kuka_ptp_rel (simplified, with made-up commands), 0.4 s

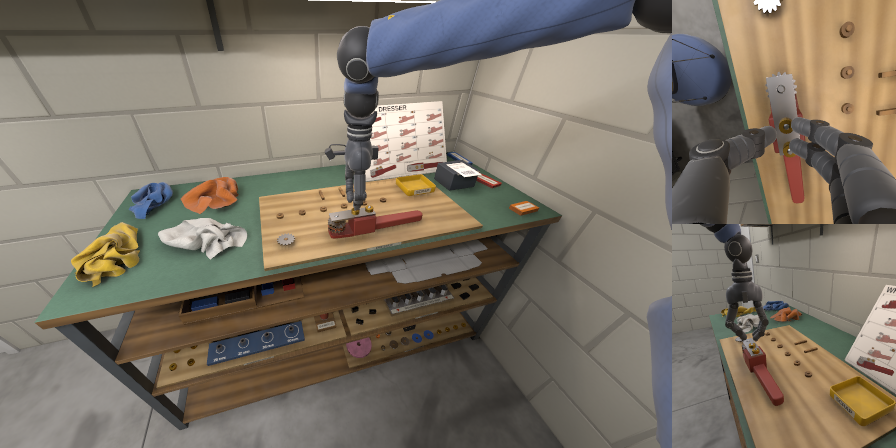R joints 127 29 -120 104 -73 27 164, 755 -146 127, 0 0 -100, 100 -6 0, 17, tips 0 -21 174, 15 18 177, -15 18 177. Torso joints 521. Camera 143 -15 511, 79 -9 -60, -12 -99 0

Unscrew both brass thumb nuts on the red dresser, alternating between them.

PTP_REL {A1 -0.10, A2 0.07, A3 -0.04, A4 0.02, A5 0.04, A6 -0.12, A7 -0.04}
GRIP(24.2)
SET_thumb({thumb_x 0.0, thumb_y -12.8, thumb_z 6.1})
SET_index({index_x 0.0, index_y 12.3, index_z 4.2})
SET_middle({middle_x 0.0, middle_y 12.4, middle_z 4.2})
